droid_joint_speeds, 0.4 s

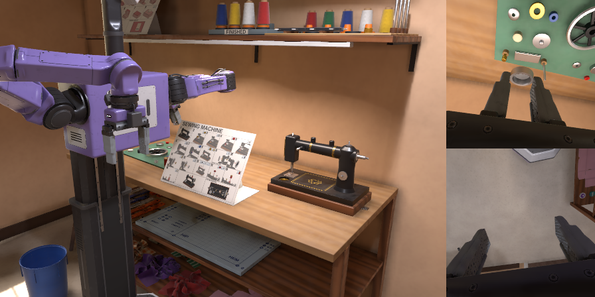R joints 151 58 49 130 -28 -101 89, 366 -211 1151, 0 0 -100, 0 100 0, 94. L joints 105 79 -99 122 153 -115 -73, -225 540 1029, 1 45 -89, -100 1 -1, 31. Torso joints 824. Base. Camera 1132 -778 1445, -60 75 -29, 78 62 1

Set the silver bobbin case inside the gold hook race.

[0.03, 0.02, 0.00, 0.03, 0.01, -0.01, 0.02, 0.00, 0.00, 0.03, 0.00, -0.03, 0.01, -0.01, 0.01, 1.00, 0.000, 0.293, 0.001, 0.023]
